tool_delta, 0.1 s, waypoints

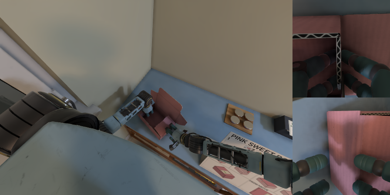R 148 718 183, -38 81 44, -53 -58 62, 28, tips 19 -22 109, 19 22 108, -19 22 109, -19 -23 109. L 5 759 346, 6 100 5, -63 0 78, 0, tips 18 4 130, 19 -9 130, -19 -5 126, -19 9 128. Base. Head 30 58. Camera 777, 0 85 53, 100 0 0

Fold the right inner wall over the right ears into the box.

R499502501500500500501t500500500i500501501m500501501r500500501 L502498510501501500500t499492497i500512495m500509496r500489495 B500500500
